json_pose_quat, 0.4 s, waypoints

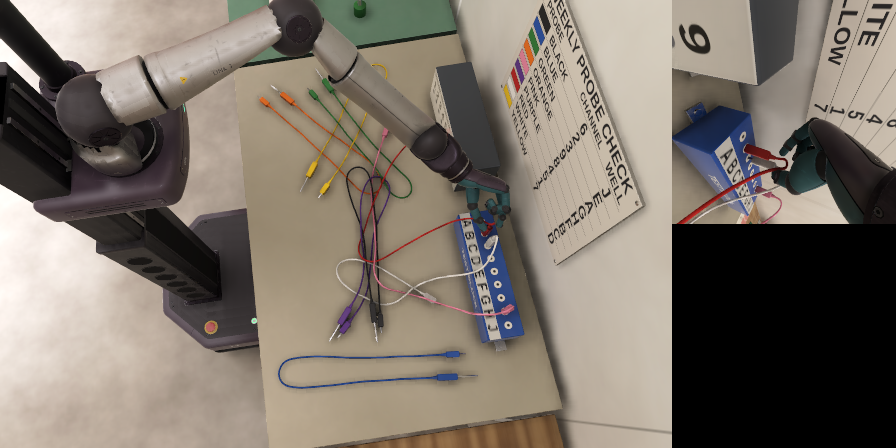R 750 -180 132, 6 -83 -56, 100 9 -3, 10, tips 15 29 125, 16 65 126, 6 43 74, -10 40 66, -21 39 60. Base. Camera 422 -490 1168, 0 33 -94, 99 -14 -5
{"arm": {"position": [0.750, -0.180, 0.132], "rotation": [0.336, 0.590, 0.657, -0.327], "gripper": 0.010, "thumb": [0.015, 0.029, 0.125], "index": [0.016, 0.065, 0.126], "middle": [0.006, 0.043, 0.074], "ring": [-0.010, 0.040, 0.066], "little": [-0.021, 0.039, 0.060]}, "base": [0.000, 0.000, 0.000]}

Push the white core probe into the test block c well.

{"arm": {"position": [0.750, -0.195, 0.116], "rotation": [0.342, 0.595, 0.654, -0.319], "gripper": 0.009, "thumb": [0.015, 0.031, 0.125], "index": [0.015, 0.065, 0.126]}}
